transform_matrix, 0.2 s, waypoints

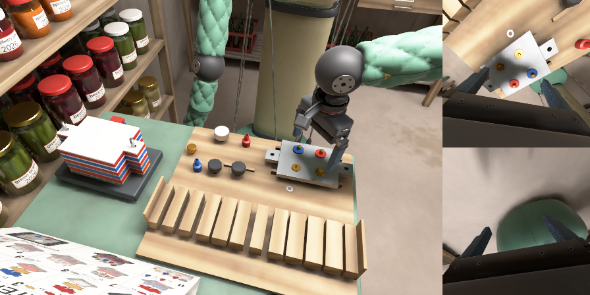R 267 -297 199, -36 34 -87, -87 -46 18, 110. L 607 185 930, 0 0 -100, -65 -76 1, 110. Base. Camera 1115 158 1441, -62 -25 -74, -37 93 -1
right matrix: 0.335 -0.872 -0.357 0.267 -0.823 -0.456 0.340 -0.297 -0.459 0.179 -0.870 0.199; gripper: 0.110
left matrix: 0.764 -0.646 -0.003 0.607 -0.646 -0.764 -0.005 0.185 0.001 0.006 -1.000 0.930; gripper: 0.110
base: 0.000 0.000 0.000

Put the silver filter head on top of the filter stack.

right matrix: 0.332 -0.872 -0.360 0.267 -0.828 -0.452 0.333 -0.297 -0.453 0.187 -0.872 0.199
left matrix: 0.763 -0.646 -0.004 0.606 -0.646 -0.763 -0.004 0.184 0.000 0.006 -1.000 0.921
